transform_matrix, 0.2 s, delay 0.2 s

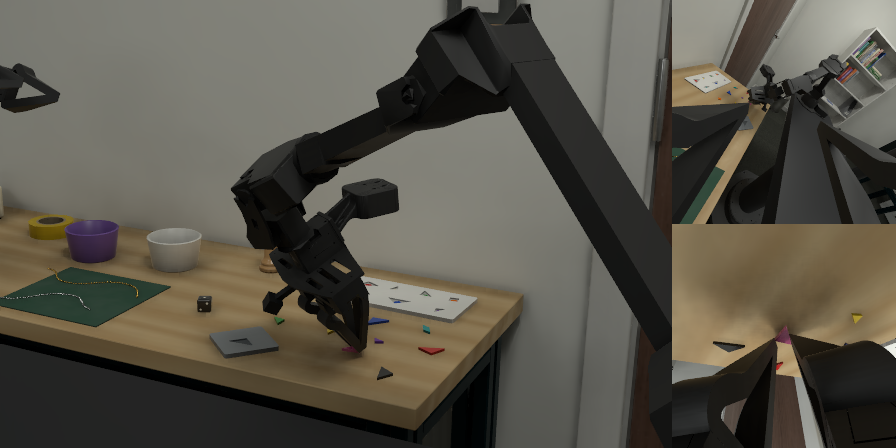R 385 -68 21, 40 -32 -86, 61 80 -2, 13. L 320 289 258, 5 -98 -17, -92 -11 38, 66. Camera -554 -501 456, 86 42 -29, 44 -90 1
right matrix: -0.688 0.606 0.399 0.385 0.514 0.795 -0.320 -0.068 -0.512 -0.015 -0.859 0.021; gripper: 0.013
left matrix: 0.390 -0.920 0.046 0.320 -0.142 -0.109 -0.984 0.289 0.910 0.378 -0.173 0.258; gripper: 0.066

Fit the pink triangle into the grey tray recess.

right matrix: -0.875 0.149 0.461 0.384 0.117 0.988 -0.097 -0.054 -0.470 -0.031 -0.882 0.038; gripper: 0.012
left matrix: 0.391 -0.919 0.047 0.320 -0.143 -0.111 -0.984 0.289 0.909 0.377 -0.174 0.258
